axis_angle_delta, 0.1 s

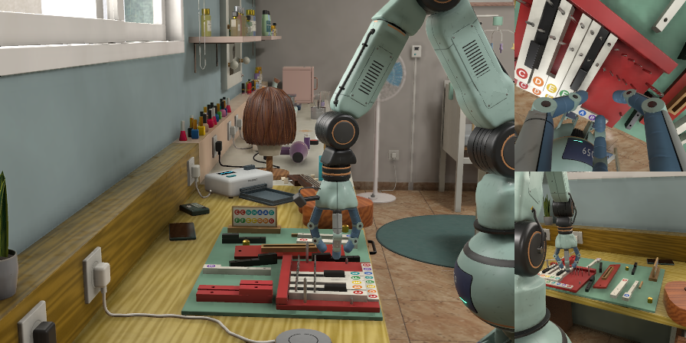R 322 97 80, -1 0 -100, 3 -100 0, 43, tips 0 -29 147, 25 15 147, -25 14 147. Base. Camera 371 1483 521, 8 -98 -20, -100 -8 -1

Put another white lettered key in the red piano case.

position: -0.7 -5.8 0.0; rotation: -0.26 -0.66 -0.71 0.7; gripper: 4.3; thumb: 0.0 0.0 0.0; index: 0.0 0.0 0.0; middle: 0.0 0.0 0.0
